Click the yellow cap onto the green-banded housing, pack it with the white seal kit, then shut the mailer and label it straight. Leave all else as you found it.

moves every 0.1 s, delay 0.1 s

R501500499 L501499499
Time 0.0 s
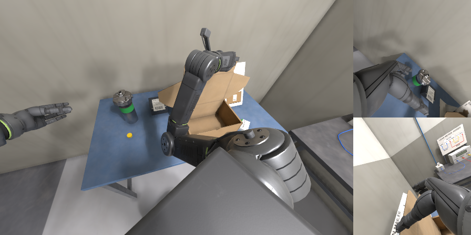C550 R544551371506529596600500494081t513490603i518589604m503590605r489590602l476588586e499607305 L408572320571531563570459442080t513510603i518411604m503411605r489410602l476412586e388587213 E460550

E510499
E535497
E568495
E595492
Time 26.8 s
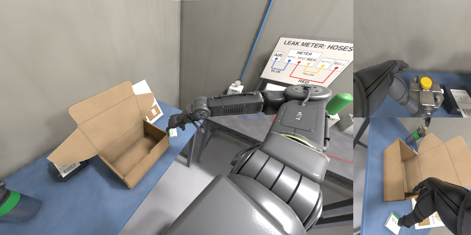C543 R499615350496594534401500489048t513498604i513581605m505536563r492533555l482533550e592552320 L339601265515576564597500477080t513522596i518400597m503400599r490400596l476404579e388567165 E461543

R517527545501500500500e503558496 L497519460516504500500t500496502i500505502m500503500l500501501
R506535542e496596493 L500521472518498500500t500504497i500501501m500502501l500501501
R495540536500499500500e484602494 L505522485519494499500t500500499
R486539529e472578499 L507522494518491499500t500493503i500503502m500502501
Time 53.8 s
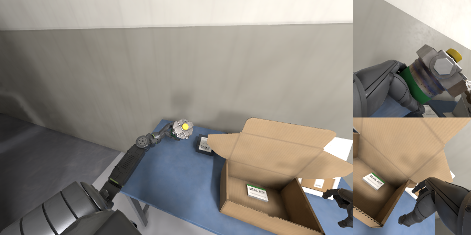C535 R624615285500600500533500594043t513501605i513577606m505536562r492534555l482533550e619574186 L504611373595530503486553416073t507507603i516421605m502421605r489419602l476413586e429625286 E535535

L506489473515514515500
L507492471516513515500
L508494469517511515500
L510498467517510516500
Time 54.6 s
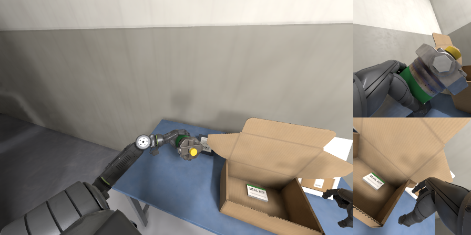C535 R624615285500600500533500594043t513501605i513577606m505536562r492534555l482533550e619574187 L511613352577564500445566450073t510507603i517421605m503421605r490420602l476413586e418619287 E535535

L514510460521503515500
L512507466517503513500
R500499498 L508504474513502510500t502467500r500506500
L504500484508501506500
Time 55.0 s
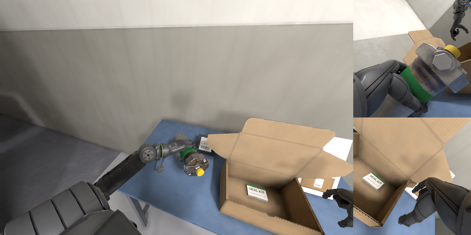C535 R624615285500600500533500594043t513501605i513577606m505536562r492534555l482533550e619574187 L516618340565575514431565468073t513507603i517422605m503422606r490420602l476413586e415618283 E535535

hold
hold
L498495498
hold
hold
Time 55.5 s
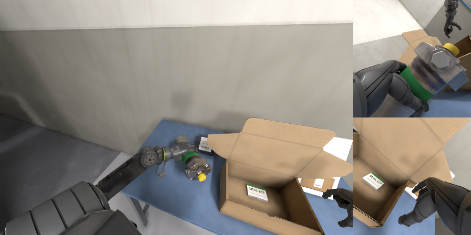C535 R625615285500600500533500594043t513501605i513577606m505536562r492534555l482533550e619574187 L516619338562576518429564471073t515507604i517421605m503422606r489421602l476413586e415618281 E535535

hold
R499499497
L498495497
hold
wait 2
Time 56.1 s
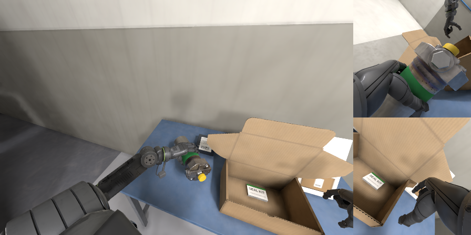C535 R625615285500600500533500594043t513501605i513577606m505536562r492534555l482533550e618574187 L516619337562576518429564471073t515507604i517421605m503422606r489421602l476413586e415618281 E535535

E498501
E482508
E453522
E419537
E394548
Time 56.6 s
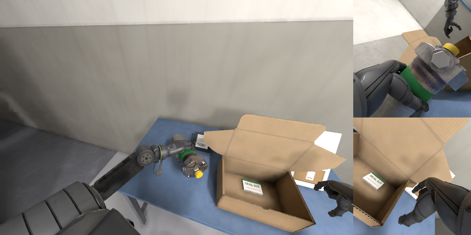C536 R621615293500600500527500596043t513501605i513577606m505536562r492534555l482533550e621574195 L509618338561576522431564467073t515507604i517421605m503422606r489421602l476413586e411618276 E531536

L498495498 E387551
E400545
E430531
hold
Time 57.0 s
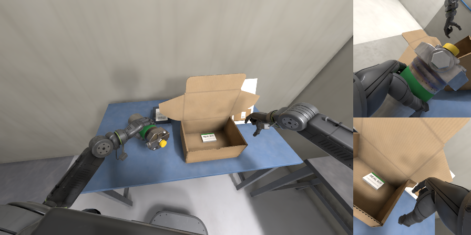C548 R581610341500600500483500599043t513501605i513577606m505536562r492534555l482533550e624570252 L461614334546576546452564440073t515507604i517421605m503422606r489421602l476413586e400614235 E506548

Lt497467500r500506501
hold
hold
Lr501505500
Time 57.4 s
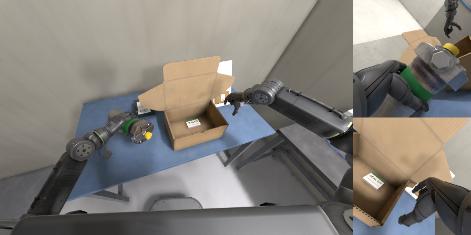C551 R566609351500600500470500596043t513501605i513577606m505536562r492534555l482533550e620568269 L448613329539576551460564435073t515507603i517421605m503422606r489421602l476413586e400612223 E498551

hold
hold
R501496498e499500501 L500492497e499496502
R501489498e499493501 L500485497e499489502
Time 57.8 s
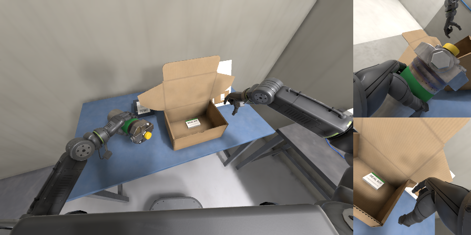C551 R566609351500600500470500595043t513501605i513577606m505536562r492534555l482533550e620568269 L448613329539576551460564434073t515507603i517421605m503422606r490421602l476413586e400612223 E498551

R501480498e499484501 L500476497t499467500r500505500e499481502
R500472498e499477501 L499467497e498476503
R500468498e499475502 L499463497e498474504
R500470498e499475502 L499465497e498474504
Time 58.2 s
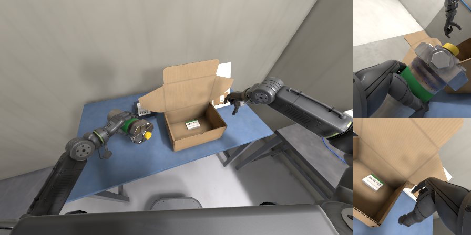C551 R566609351500600500470500595043t513501605i513577606m505536562r492534555l482533550e620569269 L448613329539576551461564434073t515507604i517421605m503422606r490421602l476413586e400612223 E498551

R501473498e499475501 L500469497e499475503
R501476498e499476501 L500472497e499475502
R501477498e499477501 L500473497e499475502
R501481498e499479501 L500477497e500476500
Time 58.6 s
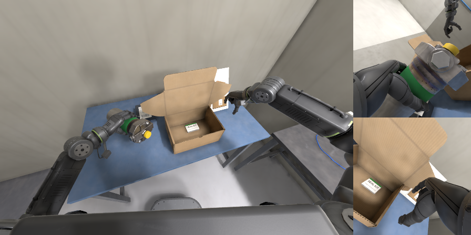C551 R566608351500600500470500595043t513501605i513577606m505536562r492534555l482533550e620569269 L448612329539576551460564434073t515507604i517421605m503422606r490421602l476413586e400612223 E498551

Re499487501 Le501485501
hold
hold
hold
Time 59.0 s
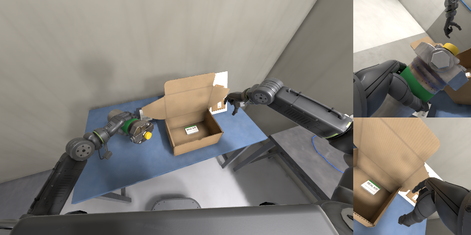C551 R566609351500600500470500595043t513501605i513577606m505536562r492534555l482533550e620569269 L448613329539576551460564435073t516507604i517421605m503422606r490421602l476413586e400613223 E498551

hold
hold
B500499500
B498493504
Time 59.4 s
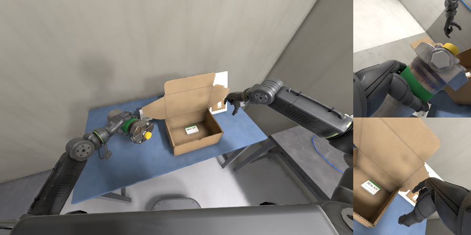C551 R566609351500600500470500595043t513501605i513577606m505536562r492534555l482533550e620569269 L448613329539576551460564434073t516507604i517421605m503422606r490421602l476413586e400613222 E498551

B496482511
B493470519
R506500497 B491459526
B489450531
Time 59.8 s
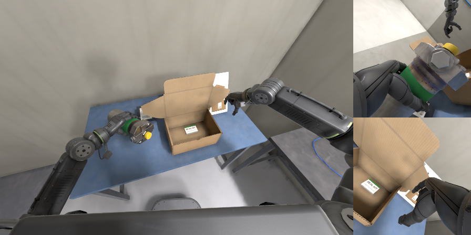C551 R567609351501600500470500595043t513501605i513577606m505536562r492534555l482533550e620569268 L449613329540576551461564434073t515507604i517421605m503422606r490421602l476413586e400613223 E498551

B488443536
B487440538
B487438539
B487439539
